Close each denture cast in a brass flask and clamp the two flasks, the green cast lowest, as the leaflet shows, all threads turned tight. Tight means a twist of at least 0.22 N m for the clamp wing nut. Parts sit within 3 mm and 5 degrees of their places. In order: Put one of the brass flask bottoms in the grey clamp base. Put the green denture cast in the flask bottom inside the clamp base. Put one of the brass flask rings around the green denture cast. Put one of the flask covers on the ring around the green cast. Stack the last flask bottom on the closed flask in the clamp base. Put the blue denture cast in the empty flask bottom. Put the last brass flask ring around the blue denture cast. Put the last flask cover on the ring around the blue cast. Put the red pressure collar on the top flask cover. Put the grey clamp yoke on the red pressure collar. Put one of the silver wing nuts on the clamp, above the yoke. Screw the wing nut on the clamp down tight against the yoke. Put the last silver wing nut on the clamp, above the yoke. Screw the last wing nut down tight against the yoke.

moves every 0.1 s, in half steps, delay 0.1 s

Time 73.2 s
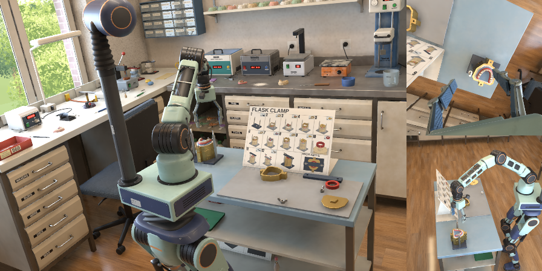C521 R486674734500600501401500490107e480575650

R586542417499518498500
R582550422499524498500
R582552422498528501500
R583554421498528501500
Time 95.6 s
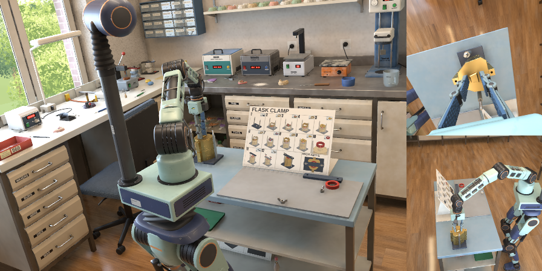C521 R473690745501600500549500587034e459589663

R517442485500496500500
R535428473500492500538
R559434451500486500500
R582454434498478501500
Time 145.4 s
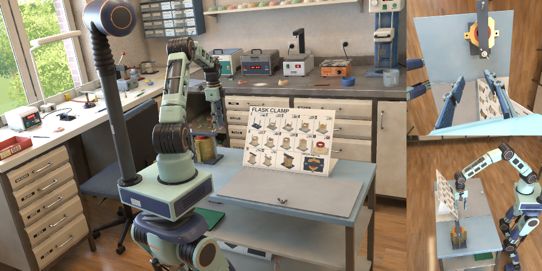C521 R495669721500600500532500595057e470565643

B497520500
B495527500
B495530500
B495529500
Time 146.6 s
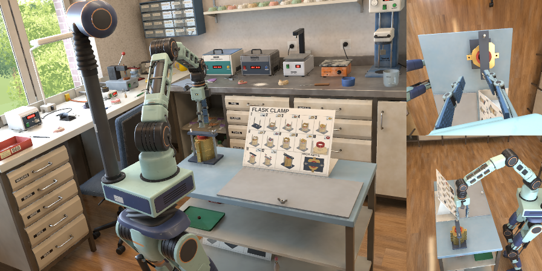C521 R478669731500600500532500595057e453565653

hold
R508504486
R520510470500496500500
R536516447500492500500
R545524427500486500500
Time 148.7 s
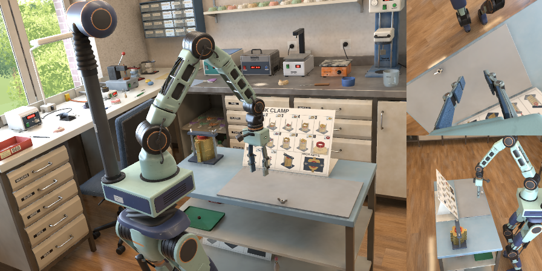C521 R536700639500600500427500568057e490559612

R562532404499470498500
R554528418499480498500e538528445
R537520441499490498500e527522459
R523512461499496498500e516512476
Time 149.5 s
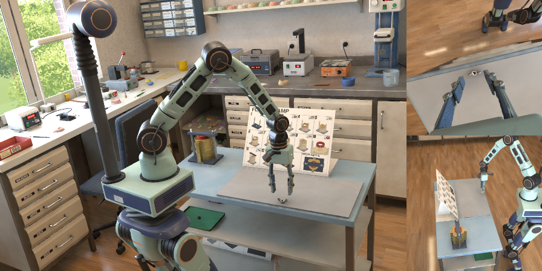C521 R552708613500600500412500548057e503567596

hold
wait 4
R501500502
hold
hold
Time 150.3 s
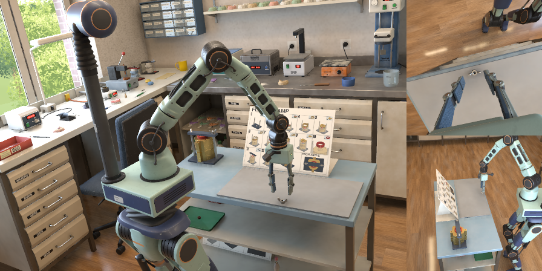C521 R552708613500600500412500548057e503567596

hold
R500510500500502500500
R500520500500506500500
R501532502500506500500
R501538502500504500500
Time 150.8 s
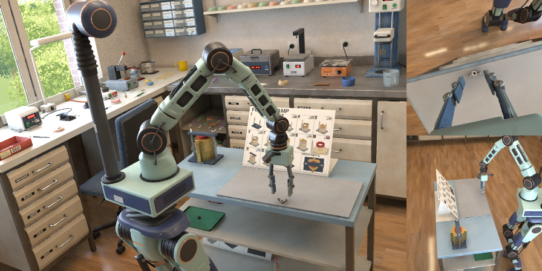C521 R552710613500600500413500550057e504568597

R500536500
R501526497
R500512500
hold
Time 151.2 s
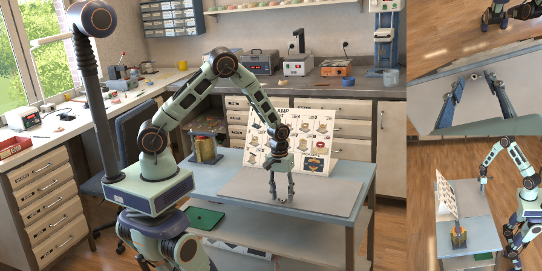C521 R553718613500600500414500551057e508573598

hold
hold
R500500500500500500476
hold
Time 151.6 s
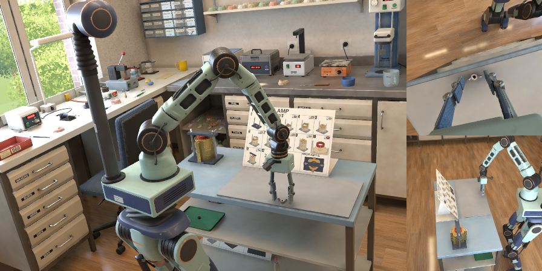C521 R552718613500600500414500551057e508573598

hold
hold
hold
hold
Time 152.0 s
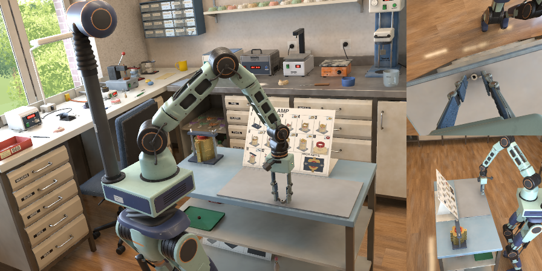C521 R553718613500600500414500551041e508573598

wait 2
R493492509
R484482524500498500500
R471468545500494500500
R458456562500488500500
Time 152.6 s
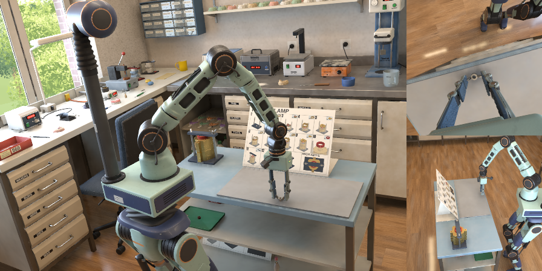C521 R550715617500600500413500550041e506572599

R448446577500478500500
R439442587500470500500
R437442590499464503500
R436444593499460503500
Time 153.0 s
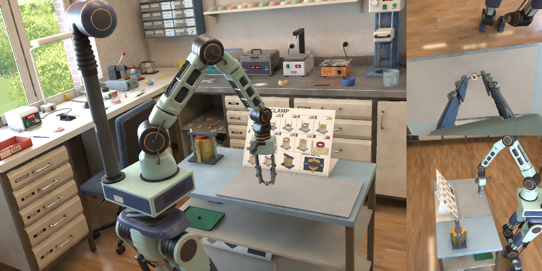C521 R538704634501600500406501534041e496562606

R436448596501456502500
R432450598501456502500
R434452597500456500500
R435456598500458500500
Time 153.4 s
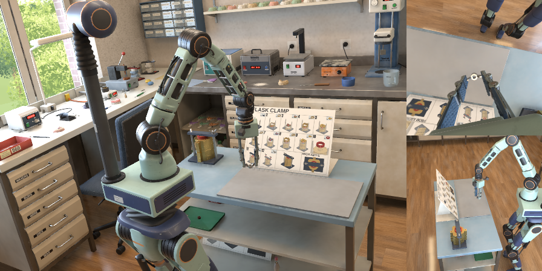C521 R524692655500600500400500502041e486556612

R433460599501458502500
R432462598501458502500
R433464599501458502500
R433468599500458500500
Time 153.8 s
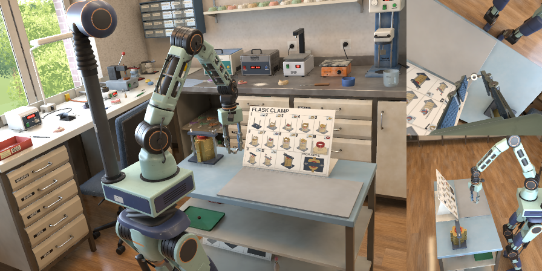C521 R509683676501600499405500470041e479554618

R433472599500456500500
R430472602502456499500
R429474604503456501500
R427478605501456502500
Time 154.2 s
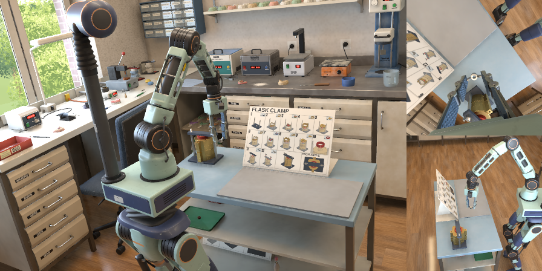C521 R494676698501600500420501441041e476556627

R431480603500458500500
R429482604502458499500
R429482604502458499500e496546565
R431484603500458500500e492552570
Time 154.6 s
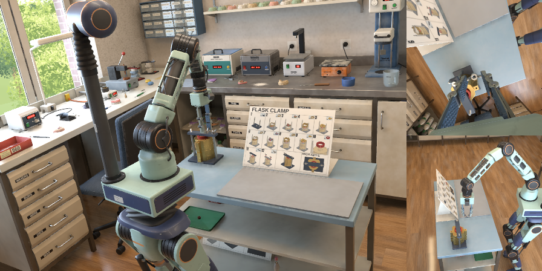C521 R478672721501600500443500418041e475563640

R431488603501462502500
R429492604503468501500
R435500594502478499500
R443504584502484499500
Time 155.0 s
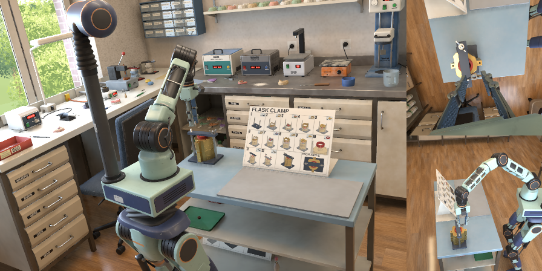C521 R463670743501600499466500406041e471576657

R463514556
R482516529
R495510512
hold
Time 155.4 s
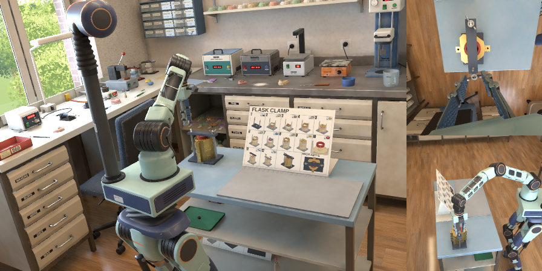C521 R456673754501600500471500404041e463587667

R500500500
hold
hold
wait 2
R505506497
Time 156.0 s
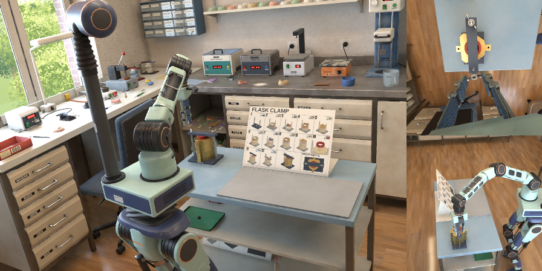C521 R456673754501600500471500404041e463587667

R511512496501498502500
R514512496
R511512496
R507512496
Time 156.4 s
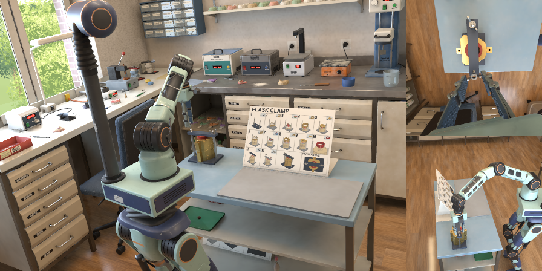C521 R458675753500600501472501404041e465587667

R503510498
R501510502
R500512500
R500512500
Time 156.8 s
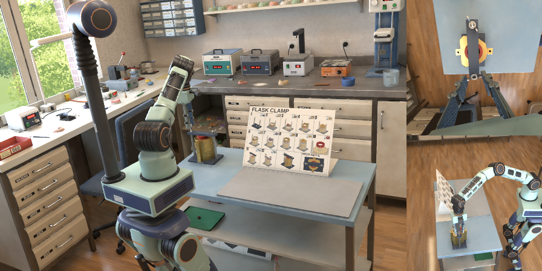C521 R459677753501600500472500404041e466587667

R500510500
hold
hold
hold
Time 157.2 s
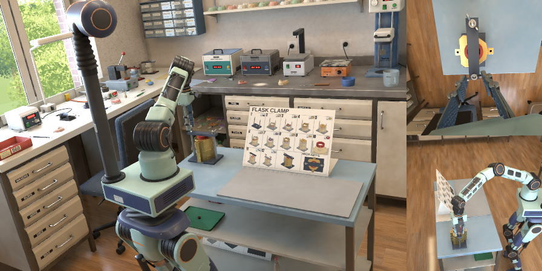C521 R459679753501600500472501404041e466588667

R500504500
R500508500
R500510500
R500510500500506500500
R500508500500534500500
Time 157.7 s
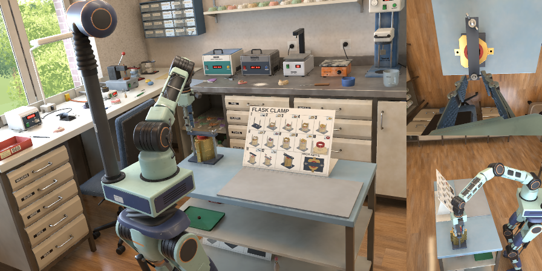C521 R459680753501600500472501404041e466589667

R500508500500564500500
R500508500500578500500
R500508500500576500513
R498508501500550500500
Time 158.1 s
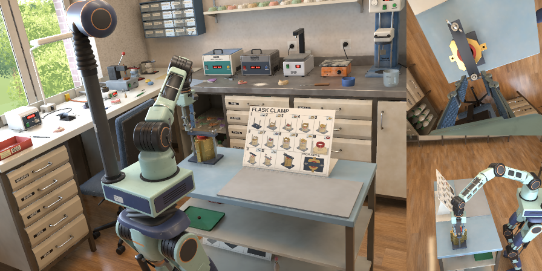C521 R459680753500600500437501422041e464588668

hold
hold
R500498500500500500500
R493496511
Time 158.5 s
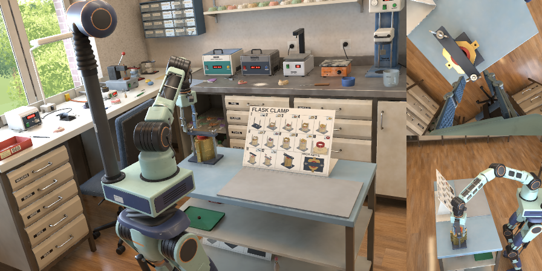C521 R458681753500600500422500438054e463587668

R484492521
R478494527
R480498526
R489500516
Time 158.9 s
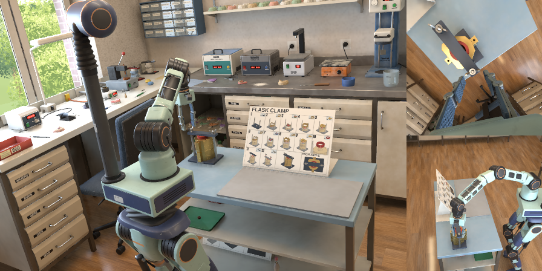C521 R456680756500600500422500438054e460591671

hold
hold
R500500500500500500460
R500500500500500500460
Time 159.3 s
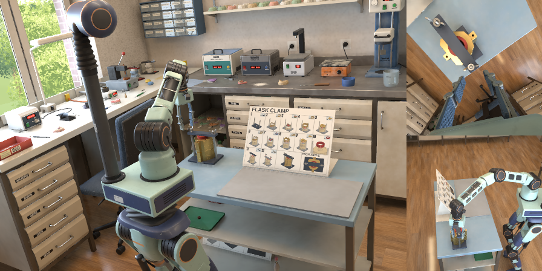C521 R454680758500600500422500438054e458593672

R500500500500500500460
R500500500500500500460
R500500500500500500466
hold
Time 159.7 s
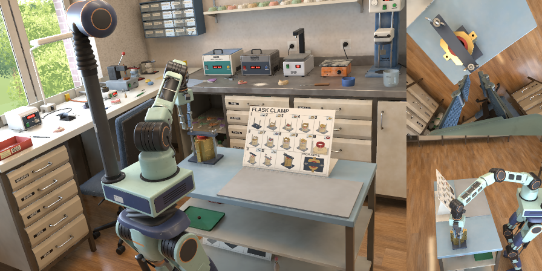C521 R454680758500600500422500438020e458593672

hold
hold
R504500502
R525500506
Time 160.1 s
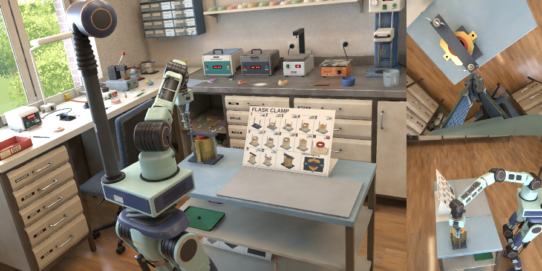C521 R454680758500600500422500438000e458593672

R546500508
R555502491
R546502471
R530500452
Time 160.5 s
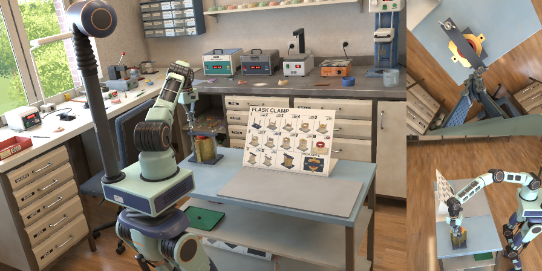C521 R462680759500600500422500438000e461595672

R511500443e530442457
R480500447
R460500459
R445500481
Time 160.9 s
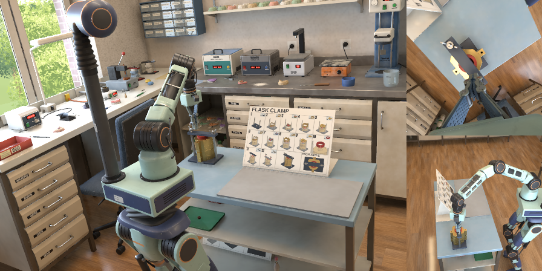C521 R464680748500600501422501438000e467583664

R441500507
R452500533
R470500548
R495502554
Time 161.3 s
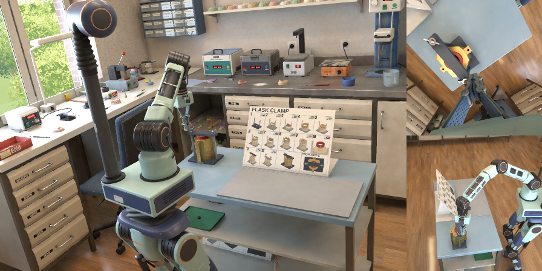C521 R453680748500600500422500438000e462583665

R520502553
R541500538
R554500521
R556500493
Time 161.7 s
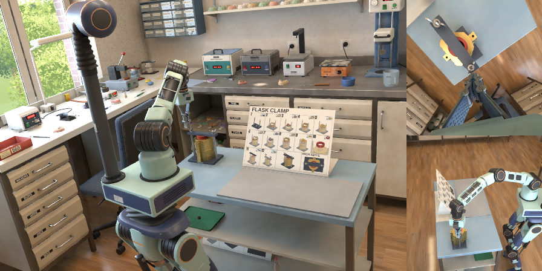C521 R456680759500600499422500438000e459594672

R547500470
R530498452
R509500444
R480500447
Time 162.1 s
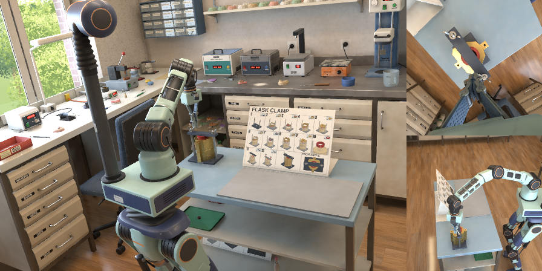C521 R466680754500600500422500438000e465590668

R460500459
R445500481
R443500506
R452502533
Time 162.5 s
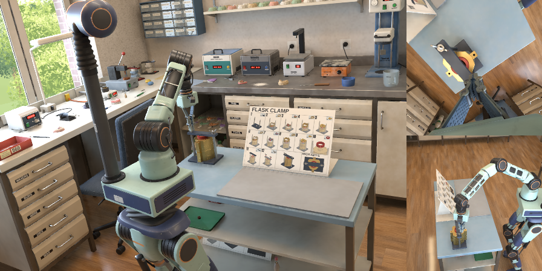C521 R459680746500600500422500438000e465581663

R468502549
R493502555
R519500552
R541500538
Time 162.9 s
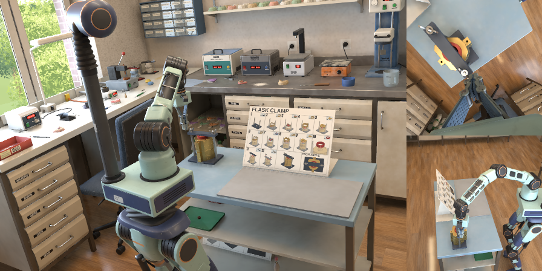C521 R452681754500600499422500437000e459589670

R554500521
R553502492
R544500472
R527498475
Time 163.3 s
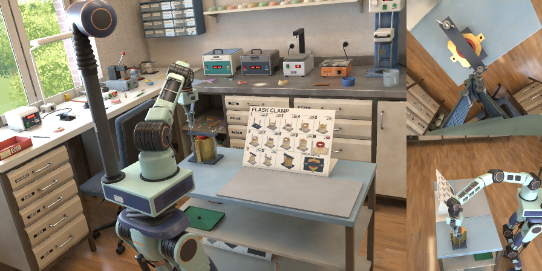C521 R461681759500600500422500438000e461595672

hold
R499502498
hold
R500500496
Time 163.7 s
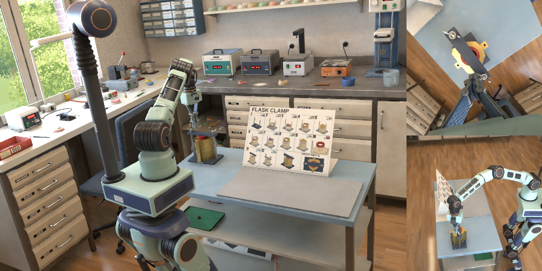C521 R465681755500600500422500438000e464591669

R502500476
R501500455e522456466
R485498451
R462500459
